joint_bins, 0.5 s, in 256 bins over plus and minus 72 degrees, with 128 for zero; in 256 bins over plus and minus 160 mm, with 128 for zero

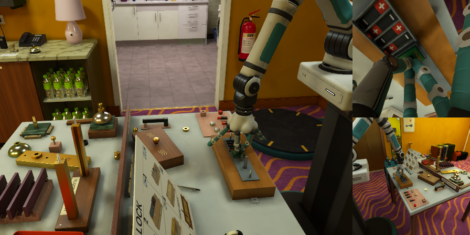R joints -20 37 117 1 26 -71, 487 161 74, 0 1 -100, 0 100 1, 0, tips 0 -6 145, 106 -34 136, 6 2 149, -6 3 147, -104 -34 137. Torso joints 774. Base. Camera 810 996 662, -9 -88 -47, -99 11 -1

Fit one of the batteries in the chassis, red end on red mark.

141 114 140 128 130 117 36 128 115 133 132 127 124 136 140 130 122 137 130 125 127 125 129 128 128 128
